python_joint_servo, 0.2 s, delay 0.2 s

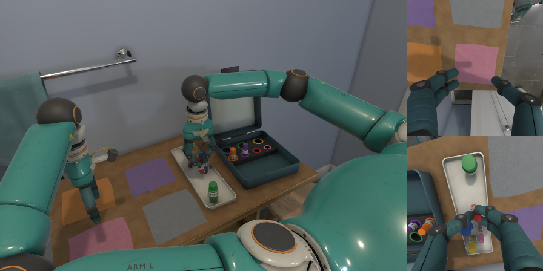R joints 136 27 -74 74 101 -97 3, 511 96 95, 0 0 -100, 25 97 0, 2, tips 0 -10 145, 12 7 146, -12 10 147. L joints 118 104 -64 101 -73 104 -157, 472 419 140, 0 1 -100, -99 11 0, 59, tips 0 39 145, 12 -38 147, -12 -38 146. Torso joints 269. Camera -40 427 593, 71 -45 -54, -56 -83 -5
right.servo_j([2.382, 0.467, -1.297, 1.285, 1.768, -1.688, 0.044])
right.gripper.move(0.002)
right.move_thumb(0.000, -0.010, 0.145)
right.move_index(0.012, 0.007, 0.146)
right.move_middle(-0.012, 0.010, 0.147)
left.servo_j([2.053, 1.812, -1.110, 1.770, -1.278, 1.820, -2.744])
left.gripper.move(0.059)
left.move_thumb(0.000, 0.039, 0.145)
left.move_index(0.012, -0.038, 0.147)
left.move_middle(-0.012, -0.038, 0.146)
torso.move(0.269)

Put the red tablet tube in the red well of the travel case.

right.servo_j([2.441, 0.521, -1.285, 1.291, 1.827, -1.736, 0.023])
right.gripper.move(0.000)
right.move_thumb(0.000, 0.001, 0.139)
right.move_index(0.012, -0.001, 0.142)
right.move_middle(-0.012, -0.001, 0.142)
left.servo_j([2.050, 1.812, -1.112, 1.771, -1.278, 1.816, -2.744])
left.gripper.move(0.060)
torso.move(0.270)
